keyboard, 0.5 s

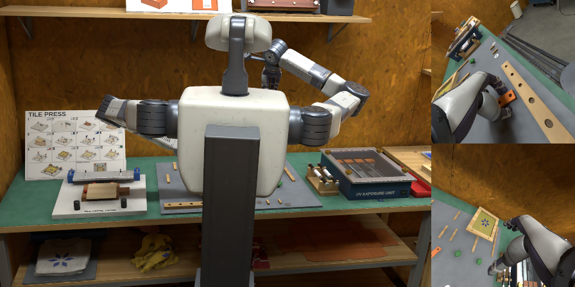R 216 463 1762, 0 100 0, 5 0 100, 96, tips 15 -12 123, 21 106 124, 4 106 125, -13 107 122, -28 104 102. L 9 844 1619, 0 100 0, -100 0 -6, 36, tips 15 -21 124, 24 -72 125, 6 -72 125, -10 -40 66, -22 -39 60. Base. Camera 869, 1 36 93, 100 -4 0

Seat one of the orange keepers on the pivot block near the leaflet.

L> x15 thumb 0 -4 0 index 0 6 0 middle 0 6 0
